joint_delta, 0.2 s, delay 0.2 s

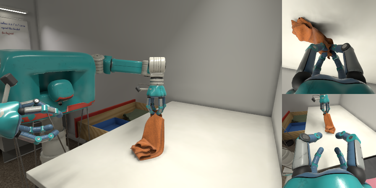R joints 29 63 -17 105 -52 58 -104, 463 -224 1008, 18 94 -28, 66 -33 -67, 50, tips 0 -32 123, 31 0 123, 0 31 123, -31 0 124. L joints 74 52 -58 94 85 -92 24, 513 212 928, 7 -7 -99, -85 52 -10, 8, tips 0 11 121, 9 0 120, 0 -10 120, -10 0 120. Torso joints 396. Base. Camera 899 -435 1177, -58 79 -21, 81 59 2

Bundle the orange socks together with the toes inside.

R500500500500500500500499t500500500i500500500m500500500r500500500 L573413473438478453484492t500489494i485500492m500517490r516500491 B500500500
